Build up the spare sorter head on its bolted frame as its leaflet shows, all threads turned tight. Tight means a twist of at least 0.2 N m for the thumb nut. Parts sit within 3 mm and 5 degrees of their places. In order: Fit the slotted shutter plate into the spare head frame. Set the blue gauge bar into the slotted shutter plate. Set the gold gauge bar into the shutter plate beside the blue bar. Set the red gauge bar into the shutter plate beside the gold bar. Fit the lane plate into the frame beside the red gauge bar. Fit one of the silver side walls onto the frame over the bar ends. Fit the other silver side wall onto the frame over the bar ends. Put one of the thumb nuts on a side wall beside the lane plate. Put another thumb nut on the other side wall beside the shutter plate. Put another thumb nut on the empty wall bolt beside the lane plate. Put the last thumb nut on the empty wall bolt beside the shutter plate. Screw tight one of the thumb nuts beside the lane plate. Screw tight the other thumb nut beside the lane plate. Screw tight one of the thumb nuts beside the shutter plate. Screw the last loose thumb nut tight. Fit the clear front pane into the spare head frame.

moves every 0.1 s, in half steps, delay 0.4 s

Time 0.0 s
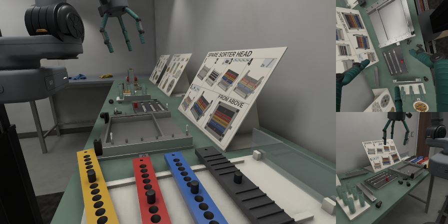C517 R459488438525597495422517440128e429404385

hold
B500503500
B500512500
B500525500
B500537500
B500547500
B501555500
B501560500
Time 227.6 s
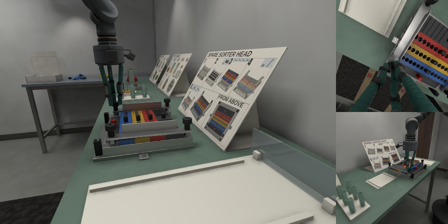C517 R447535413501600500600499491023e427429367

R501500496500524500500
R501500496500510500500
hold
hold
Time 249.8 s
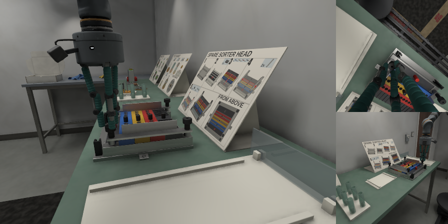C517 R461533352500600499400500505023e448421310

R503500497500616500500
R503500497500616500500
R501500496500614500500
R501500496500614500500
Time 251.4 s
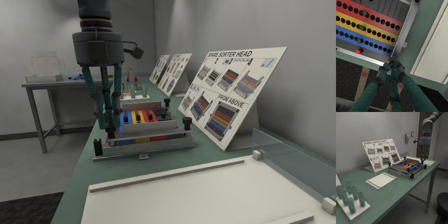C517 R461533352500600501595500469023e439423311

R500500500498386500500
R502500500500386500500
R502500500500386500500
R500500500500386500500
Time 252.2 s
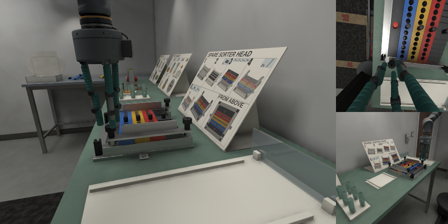C517 R462532352500600500536500593032e443420310

R500500500500386500500
R500500500500386500500
R500500500500386500500
R502500500500386500500
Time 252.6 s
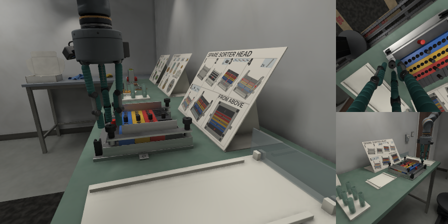C517 R461532352501600500462501593032e445420310

R500500502498386500500
R500500502498386500500
R500500500500386500500
R500500498500386500500
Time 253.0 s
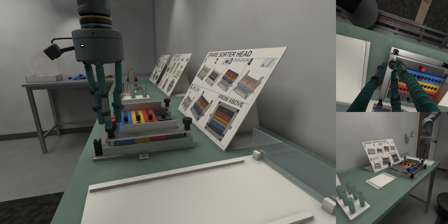C517 R461532352500600500402500521032e447420309

R500500500500386500500
R500500502500386500500
R500500500498388500500
R500500500498386500500
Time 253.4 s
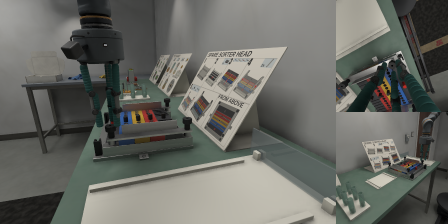C517 R461532352500600500415500448032e449420309

R500500500500386500500
R500504500500386500500
R500508500500394500500
R500514500500434500500
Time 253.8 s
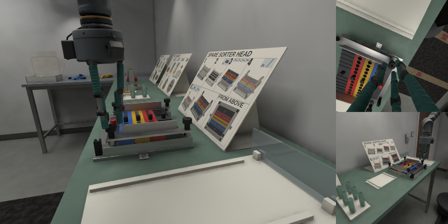C517 R461532352500600500494500400032e450421308

R500518500500478500500
R500512500
hold
R500500500
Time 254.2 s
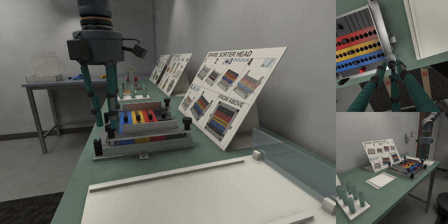C517 R461533352500600500571500429032e452422307

hold
R500500500500508500482
R500500500502546500500
R500500500502588500500
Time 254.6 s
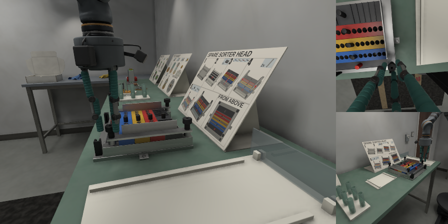C517 R461535352500600500577500437032e452423308

R500500500500608500500
R500500500500610500500
R500500500500610500500
R502500500500612502500
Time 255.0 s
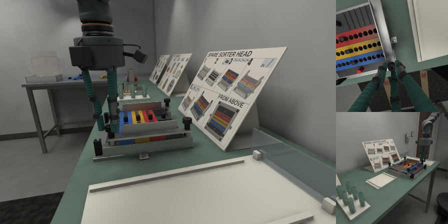C517 R461536352500600501560501420024e452423308

R502500500500612502500
R502500500502612500500
R502500499500614500500
R502500499500614500500
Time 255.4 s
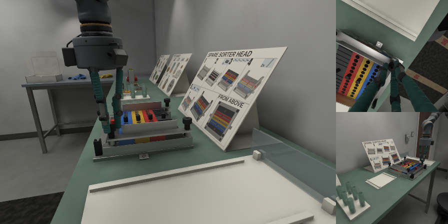C517 R461536352500600500492500400023e451422309

R500500498500612500500
R500500498500612500500
R501500496500614500500
R501500496500614500500
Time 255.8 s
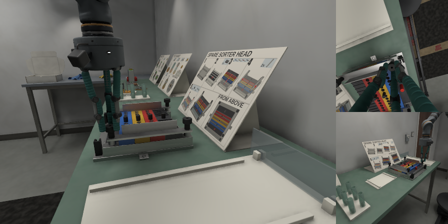C517 R461536352500600500415500448023e450422310

R500500498500614500500
R499500498501614502500
R499500498502614500500
R499498498500614500500
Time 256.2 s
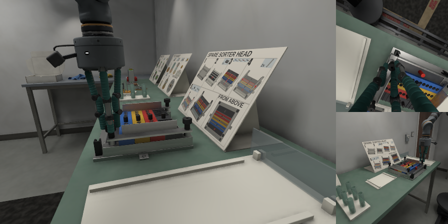C517 R461536352500600500404500529023e448422311

R500498498500614500500
R500498498500614500500
R500498498500616500500
R502498499500616500500
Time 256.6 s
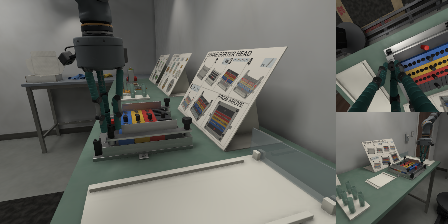C517 R461536352500600500457500590023e446422311

R503500497500616500500
R501500494500618502500
R499500496500618500500
R503498497500618500500
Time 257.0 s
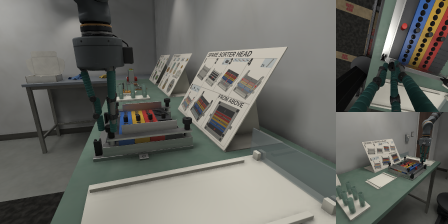C517 R461536352500600500538500593024e444422312

R503498495500616500500
R502498492500614500500
R503498497500592500500
R501500494500566500500
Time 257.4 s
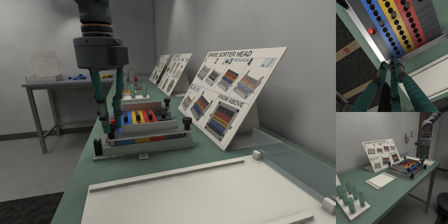C517 R461536353500600500590500544024e442423312

R501500494500536500500
R501500496498514500500
hold
hold
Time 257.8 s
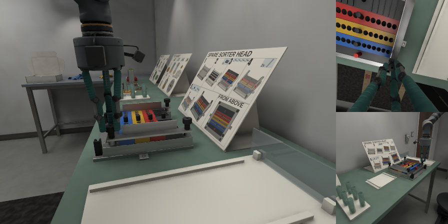C517 R461536353500600501593500462023e440424312

R501500496500500502510
R501500496500500502505
hold
hold
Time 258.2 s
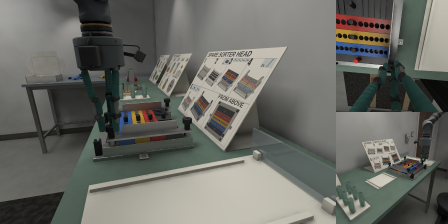C517 R461536352500600501588500453023e439424312

R500498500498500500503
R500486500
R500476502500492498500
R500482502500450498500
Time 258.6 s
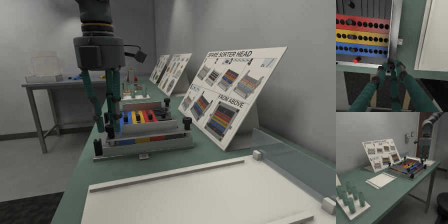C517 R462536352499600501588501452028e440424312

R500494500500408500500
R500502500500388500500
R500502500500384500500
R500500502498384500500
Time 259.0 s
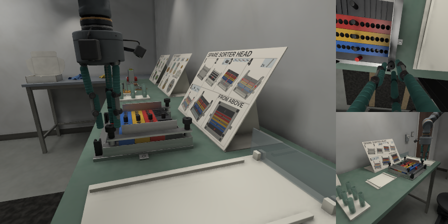C517 R461532352500600500591500459031e439423311

R500500502498384500500
R500500500500386500500
R500500500500386500500
R500498500500384500500
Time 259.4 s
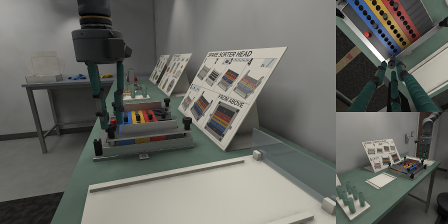C517 R461532352500600500592500540031e441421311

R500500500500384502500
R500504500500386502500
R500508500500394500500
R500514500500432500500
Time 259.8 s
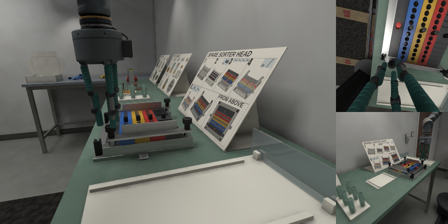C517 R461532352501600500529500596031e443420311

R500518500500476500500
R500512500
hold
R500500500
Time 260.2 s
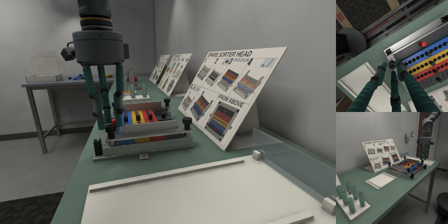C517 R462533352500600500451500587031e445420310

hold
R500500500500508500482
R500500500500542500500
R500500500500580500500
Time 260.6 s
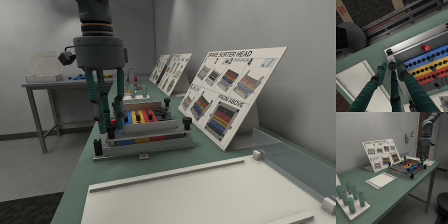C517 R461535352500600500447500585031e446421311

R500500500500596500500
R501500496500598500500
R500500498500584500500
R500500498500564500500
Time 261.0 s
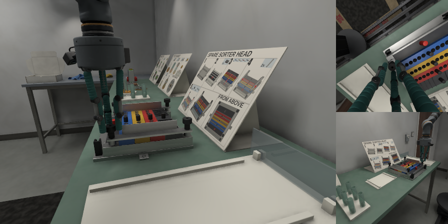C517 R461535352500600500467500594026e445422311

R502500499500536500500
hold
hold
R500500500500500500500
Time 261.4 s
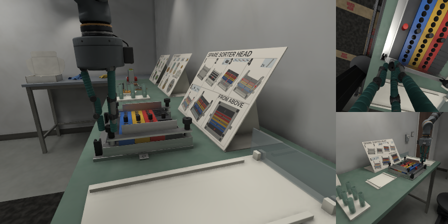C517 R461536352500600500530500595023e444422312

hold
hold
hold
R500500498500498500510
R500500498500498500506
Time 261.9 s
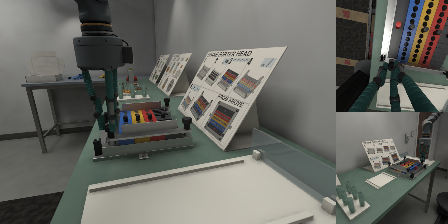C517 R461536353500600500540500592023e443422312

R500500500500500500500
hold
hold
hold
R503478505505488503507
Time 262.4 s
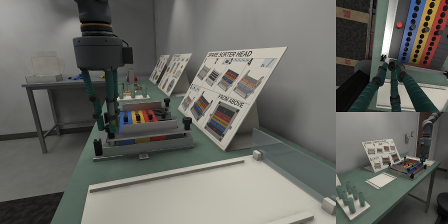C517 R461536352500600500539500592026e443422312

R507458512510474509500
R513460522519452515500
R516476535531432518500
R519484540537424517500
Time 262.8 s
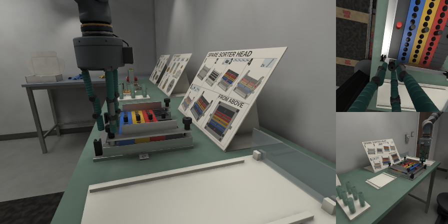C517 R461536352500600500539500592029e443422312

R519484542540424514500
R519482542545426511500
R519482540550428508500
R519482540555430503500
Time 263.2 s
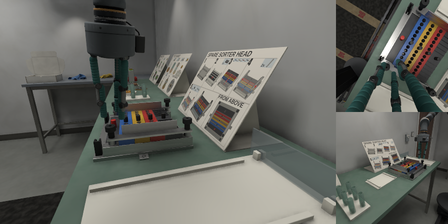C517 R464528358486598515500485599036e450419307

R519482540558432500500
R517482539561438496500
R517482539561442494500
R515484532553454494500
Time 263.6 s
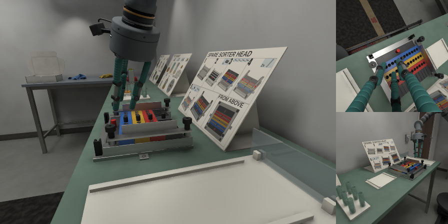C517 R468524367466588534452453574036e464422303

R511490523540468497500
R505494512523482497500
hold
hold
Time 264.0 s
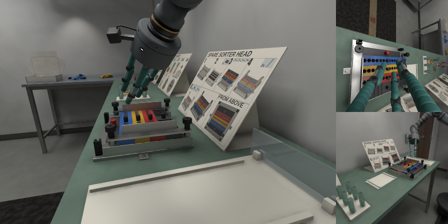C517 R472520375450571549427434521036e478430302

hold
B500500499
B500500492
B500500480
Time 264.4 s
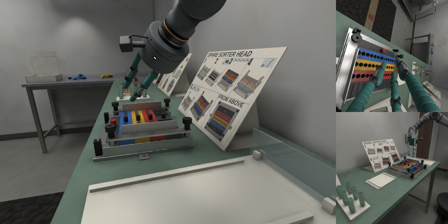C517 R473519377445565553425434502036e483435302

R502500500 B500500465
B500500452
B500500441
B500500434
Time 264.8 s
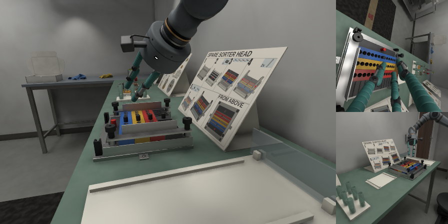C517 R475519376446565554425434504036e484435301

B500500429
B500500428
B500500431
B501500436
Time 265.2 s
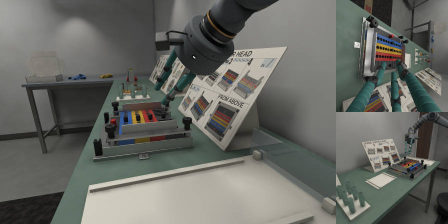C517 R500519365455565562427434516036e495435291

B501500444
B500501454
R498500501 B499500467
B500500482
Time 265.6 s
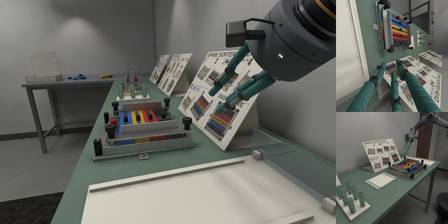C517 R531519342469564570432434531036e510435271

hold
hold
hold
hold
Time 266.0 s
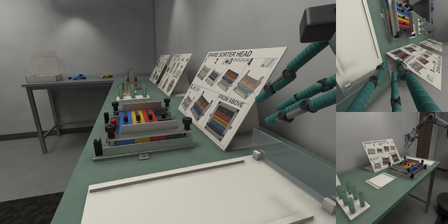C517 R546519326478564573436434539036e518436256

hold
hold
hold
hold
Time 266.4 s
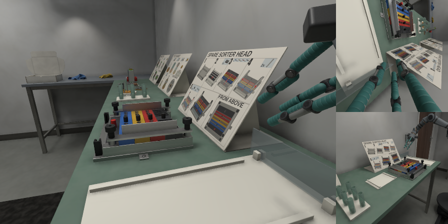C517 R546519326478565573436434539036e518435256

R518516492
R539532485
R555546478
R559552477500502500500
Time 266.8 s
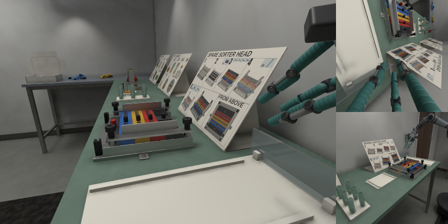C517 R546519326478565573436434539036e518435256

R544548482
R523538489
R510522494
hold
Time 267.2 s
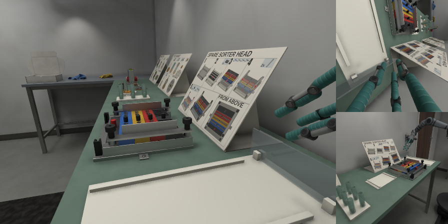C517 R555526323478565573436434539036e523444254

R502500500500502500500
R500500500
R498502501500500500490
R495514503
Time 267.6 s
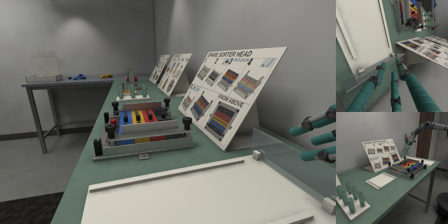C517 R560533320478564573436434540036e528454252

R490526506500502500500
R492532508
R494532507
R499530506
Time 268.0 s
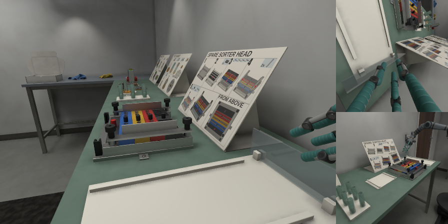C517 R560533320479564573437434540035e528454252

R499526506
R499516504
R500504502
R500498500500500498500
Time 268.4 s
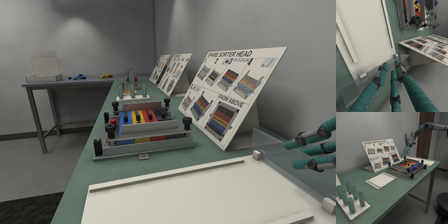C517 R558540322479564574437433540026e528457253

R500500500500500498474
hold
hold
hold
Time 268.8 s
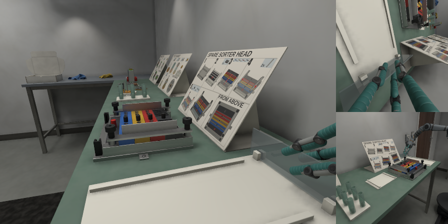C517 R558543323479564574437434540026e528460254

hold
hold
hold
hold
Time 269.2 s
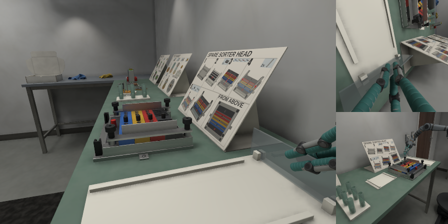C517 R558543323480564574437434540011e528460254

R500472500
R500444500
R500422498
R498412500
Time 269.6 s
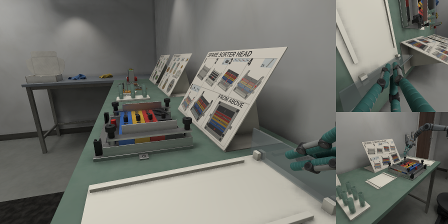C517 R558543323480564574437434540009e528460254

R496402501
R490398506
R467410517
R439430530
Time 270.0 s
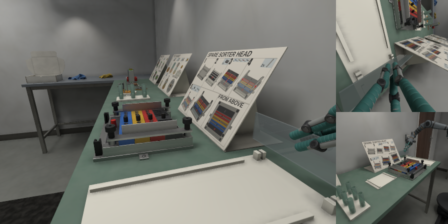C517 R558531322480565574437434541009e526452253

R418460542501500502500
R408486548
R404498549
R402500548
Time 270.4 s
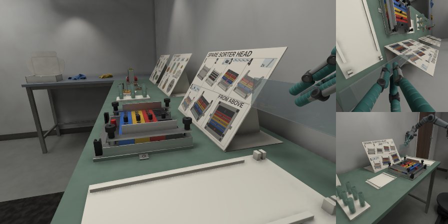C517 R553510325480564574437434541009e520437253

R402500546
R402500548
R402500548498500501500
R402500548
